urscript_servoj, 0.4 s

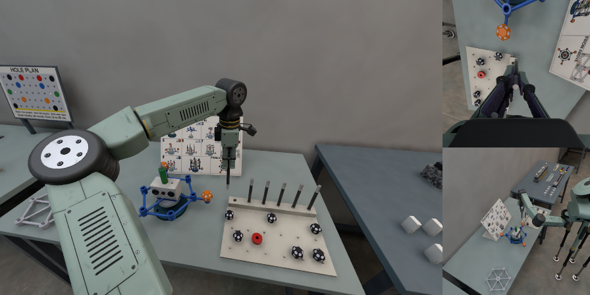R joints -35 114 79 98 65 97 35, 679 -159 214, 0 0 -100, 98 -22 0, 9. Torso joints 620. Base. Camera 242 -22 581, 81 -21 -55, -25 -97 0
servoj([-0.6058, 1.9858, 1.3739, 1.7150, 1.1259, 1.6890, 0.6153])
rq_move(236)
set_torso([0.620])
set_base([0.000, 0.000, 0.0000])

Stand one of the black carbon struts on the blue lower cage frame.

servoj([-0.6885, 1.9739, 1.3713, 1.5346, 1.1678, 1.7727, 0.8458])
rq_move(255)
